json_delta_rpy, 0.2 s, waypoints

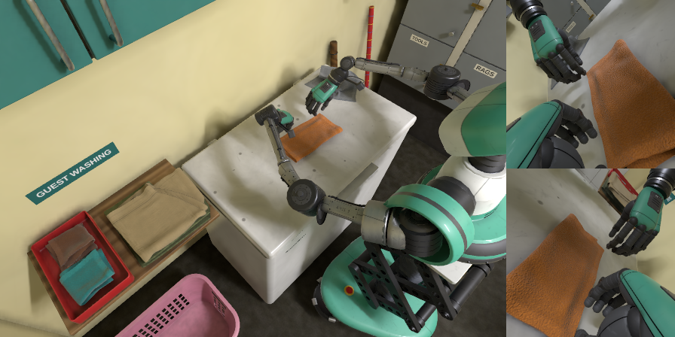R 625 -114 906, 11 -1 -99, 9 100 0, 31, tips 16 26 123, 21 71 125, 4 73 125, -13 74 122, -28 75 110. L 636 90 912, 14 1 -99, -11 99 -1, 36, tips 15 -22 124, 21 -72 125, 4 -74 125, -13 -74 122, -28 -76 109. Base. Camera 39 695 1906, 45 -34 -83, -65 -76 -4

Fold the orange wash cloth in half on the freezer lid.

{"right": {"position": {"x": 0.8, "y": 1.0, "z": -9.4}, "rotation": {"roll": 0.1, "pitch": -0.1, "yaw": 0.1}, "grip": 0.24, "thumb": {"thumb_x": 0.0, "thumb_y": 1.1, "thumb_z": -0.3}, "index": {"index_x": 0.0, "index_y": -2.2, "index_z": -0.1}, "middle": {"middle_x": 0.0, "middle_y": -1.5, "middle_z": -0.1}, "ring": {"ring_x": 0.0, "ring_y": 0.8, "ring_z": 0.0}, "little": {"little_x": 0.0, "little_y": -0.3, "little_z": 0.0}}, "left": {"position": {"x": 1.8, "y": -6.2, "z": -12.3}, "rotation": {"roll": -0.4, "pitch": 0.2, "yaw": 1.7}, "grip": 0.26, "thumb": {"thumb_x": 0.5, "thumb_y": -5.3, "thumb_z": -1.0}, "index": {"index_x": 0.0, "index_y": 2.6, "index_z": -0.6}, "middle": {"middle_x": 0.0, "middle_y": 1.7, "middle_z": -0.5}, "ring": {"ring_x": 0.0, "ring_y": 0.2, "ring_z": 0.0}, "little": {"little_x": 0.0, "little_y": 0.7, "little_z": 0.0}}, "base": {"forward": 0.0, "left": -0.2, "turn_left": 0.0}}
